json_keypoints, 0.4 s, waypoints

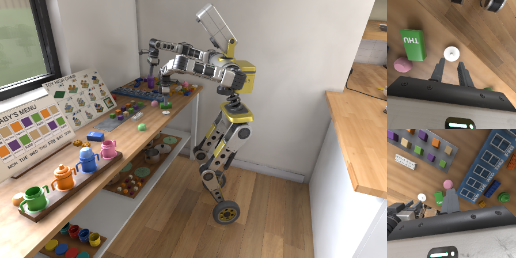R 483 -300 222, 18 3 -98, 17 -99 0, 0. L 394 -112 83, 0 0 -100, 6 100 0, 32. Base. Camera 518 1423 734, -18 -86 -48, -98 18 4
{"right": {"points": [461.5, -303.7, 339.7, 481.1, -289.8, 221.7, 484.5, -309.5, 221.7]}, "left": {"points": [394.5, -111.4, 203.5, 395.6, -85.9, 83.4, 392.4, -137.5, 83.6]}, "base": [0.0, 0.0, 0.000]}

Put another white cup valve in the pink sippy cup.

{"right": {"points": [461.5, -303.6, 339.8, 481.0, -289.5, 221.8, 484.5, -309.6, 221.7]}, "left": {"points": [393.2, -111.8, 194.0, 395.2, -85.9, 74.0, 392.0, -137.5, 73.9]}, "base": [-0.1, 0.0, 0.000]}
